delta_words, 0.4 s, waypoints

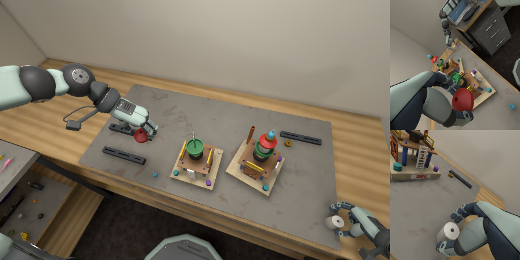R 375 624 74, -30 95 7, 24 1 97, 50, tips 12 8 105, 20 70 105, 5 71 105, -8 34 56. L -180 427 277, 0 100 0, -98 0 19, 42, tips 12 -9 104, 20 -63 105, 5 -64 105, -8 -36 46. Base. Camera 675, -6 83 55, 100 7 0

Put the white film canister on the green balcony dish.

R right 3 down 1 near 2 close 1t500500500i500500500m500500500r500500500 L tipaway 0 close 15t501487499i500506499m500506499r500500500
